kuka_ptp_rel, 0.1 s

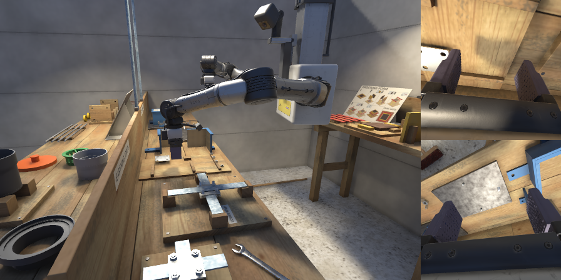R joints 104 29 -86 103 104 -97 75, 483 -84 263, 0 0 -100, 0 100 0, 94. L joints 101 45 -117 78 102 -73 42, 611 355 85, 0 0 -100, -23 97 0, 78. Torso joints 245. Base. Camera 462 1196 394, 1 -96 -29, -100 -1 0

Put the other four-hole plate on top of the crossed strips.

L: PTP_REL {A1 -1.38, A2 -3.69, A3 1.05, A4 -4.22, A5 0.60, A6 -0.46, A7 -0.33}
